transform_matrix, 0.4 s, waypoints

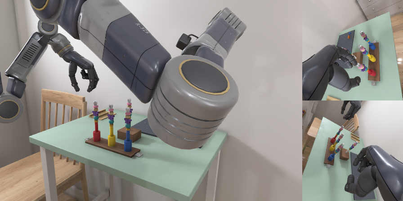R 360 -302 242, 6 16 -98, 34 92 17, 14, tips 17 27 106, 17 67 108, 6 44 74, -10 40 66, -21 39 59. L 356 50 220, 1 -2 -100, -49 87 -3, 30, tips 15 -25 124, 24 -69 125, 6 -70 126, -10 -41 65, -22 -39 59. Base. Camera -215 -558 391, 84 47 -26, 49 -87 2
right matrix: -0.938 0.341 0.064 0.360 0.347 0.924 0.161 -0.302 -0.004 0.173 -0.985 0.242; gripper: 0.014; thumb: 0.017 0.027 0.106; index: 0.017 0.067 0.108; middle: 0.006 0.044 0.074; ring: -0.010 0.040 0.066; little: -0.021 0.039 0.059
left matrix: -0.874 -0.485 0.013 0.356 -0.485 0.874 -0.022 0.050 -0.001 -0.026 -1.000 0.220; gripper: 0.030; thumb: 0.015 -0.025 0.124; index: 0.024 -0.069 0.125; middle: 0.006 -0.070 0.126; ring: -0.010 -0.041 0.065; little: -0.022 -0.039 0.059
base: 0.000 0.000 0.000

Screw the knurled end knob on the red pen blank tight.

right matrix: -0.938 0.341 0.064 0.359 0.347 0.924 0.160 -0.301 -0.005 0.172 -0.985 0.242; ring: -0.010 0.040 0.065; little: -0.021 0.039 0.060
left matrix: -0.771 -0.637 0.006 0.336 -0.637 0.771 -0.010 0.076 0.002 -0.011 -1.000 0.236; thumb: 0.014 -0.025 0.124; ring: -0.010 -0.040 0.065; little: -0.021 -0.039 0.060
